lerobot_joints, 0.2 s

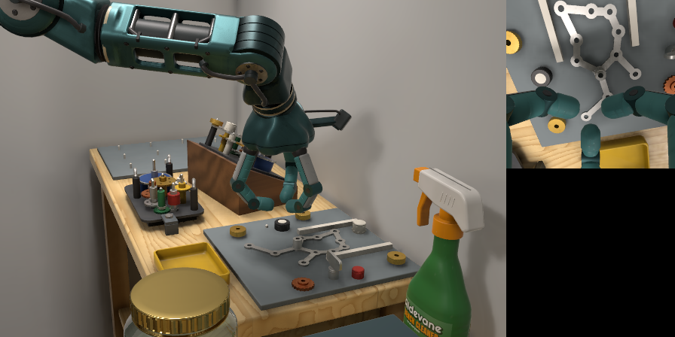R joints 5 16 68 41 -73 95, 507 36 68, 8 0 -100, -34 -94 -3, 23, tips 0 -20 136, 17 10 136, -17 10 136. Torso joints 840. Base. Camera 458 -701 379, 1 95 -32, 100 -1 1
{"j1.pos": 4.6, "j2.pos": 16.4, "j3.pos": 67.9, "j4.pos": 41.0, "j5.pos": -72.6, "j6.pos": 95.1, "grip.pos": 16, "thumb_x.pos": 0.0, "thumb_y.pos": -20.0, "thumb_z.pos": 136.0, "index_x.pos": 17.1, "index_y.pos": 9.9, "index_z.pos": 136.4, "middle_x.pos": -17.0, "middle_y.pos": 9.8, "middle_z.pos": 136.4, "t1.pos": 840.3, "forward.pos": 0.0, "left.pos": 0.0, "turn_left.pos": 0.0}

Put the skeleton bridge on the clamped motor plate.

{"j1.pos": 3.5, "j2.pos": 17.4, "j3.pos": 66.4, "j4.pos": 36.8, "j5.pos": -63.8, "j6.pos": 111.8, "grip.pos": 15, "thumb_x.pos": 0.0, "thumb_y.pos": -19.6, "thumb_z.pos": 136.1, "index_x.pos": 16.5, "index_y.pos": 9.6, "index_z.pos": 136.4, "middle_x.pos": -16.4, "middle_y.pos": 9.5, "middle_z.pos": 136.4, "t1.pos": 840.3, "forward.pos": 0.0, "left.pos": 0.0, "turn_left.pos": 0.0}
